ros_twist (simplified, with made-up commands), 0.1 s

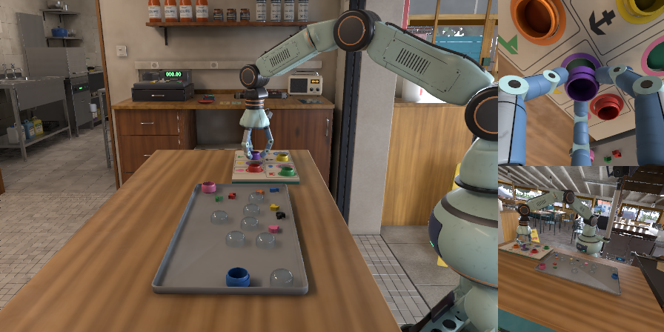R 618 -155 53, 1 0 -100, -75 67 0, 35, tips 0 -25 146, 22 13 146, -23 13 146. Base. Camera 177 991 389, 36 -89 -30, -93 -37 -1

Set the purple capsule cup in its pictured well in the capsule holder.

twist: {linear: {x: 0.001, y: -0.007, z: -0.023}, angular: {x: 0.00, y: 0.00, z: 0.00}}
gripper: {position: 0.021}
thumb: {thumb_x: 0.000, thumb_y: 0.000, thumb_z: 0.000}
index: {index_x: 0.000, index_y: 0.000, index_z: 0.000}
middle: {middle_x: 0.000, middle_y: 0.000, middle_z: 0.000}
cmd_vel: {linear: {x: 0.000, y: 0.000}, angular: {z: 0.00}}
